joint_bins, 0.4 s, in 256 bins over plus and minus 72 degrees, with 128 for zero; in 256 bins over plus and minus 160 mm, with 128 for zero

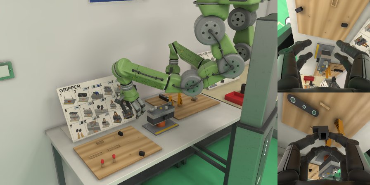R joints 2 -12 47 75 129 147 -73, 465 -174 151, -3 14 -99, -97 -26 -1, 18, tips 19 -17 146, 18 17 146, -18 6 142, -18 -5 142. L joints 30 -35 81 61 131 152 -91, 386 308 189, -1 -26 -96, 100 -4 0, 59, tips 19 38 146, 18 -37 146, -18 -38 146, -18 37 146. Torso joints 822. Base. Camera -325 1133 762, 58 -71 -40, -78 -63 -2

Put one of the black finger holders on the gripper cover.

96 126 123 146 123 134 177 7 128 128 128 128 128 128 128 128 128 128 128 128 128 128 128 128 128 128 128 120 128 128 128 128 128 128 128 128 128 128 128 128 128 128 128 128
